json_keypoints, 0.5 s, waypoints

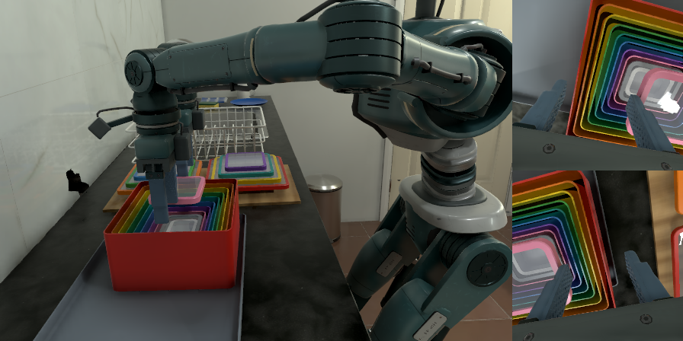R 522 79 144, 0 -1 -100, -3 -100 1, 61. L 527 275 145, 0 2 -100, -2 -100 -2, 68. Base. Camera 394 891 415, -2 -94 -33, -100 3 -3
{"right": {"points": [522.3, 80.4, 264.2, 523.1, 119.4, 143.8, 520.8, 38.7, 144.7]}, "left": {"points": [526.8, 272.9, 264.9, 525.6, 230.5, 144.2, 527.7, 318.9, 145.6]}, "base": [0.0, 0.0, 0.000]}

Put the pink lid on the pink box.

{"right": {"points": [521.3, 82.8, 264.9, 522.2, 123.9, 145.0, 520.0, 42.1, 144.9]}, "left": {"points": [526.5, 270.3, 265.5, 525.2, 225.8, 145.4, 527.7, 315.3, 145.6]}, "base": [0.2, 12.3, 0.000]}
